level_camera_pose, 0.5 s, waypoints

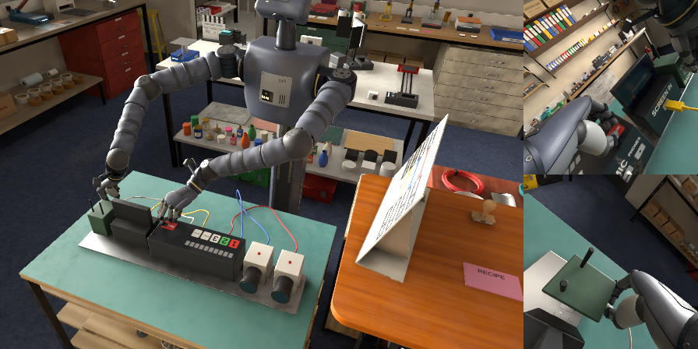R -508 920 993, 24 97 -9, -91 26 32, 5, tips 12 36 124, 24 57 126, 10 56 125, -10 43 56, -22 42 51. L -279 864 867, -26 94 -22, 70 35 62, 10, tips 15 -37 122, 24 -62 125, 6 -62 126, -10 -40 66, -21 -39 60. Base. Camera 979, 2 60 80, 100 -4 0
R373730498524597491409526532005t500500500i500500500m500500500r500500500l500500500 L430716467474594478570535562010t500500500i500500500m500500500r500500500l500500500 B500500500

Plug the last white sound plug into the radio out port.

R373730496524597492409526532000t503524490i498487495m496487494r499500500 L431720467475594478571533562050t498540502i500494500m500494499
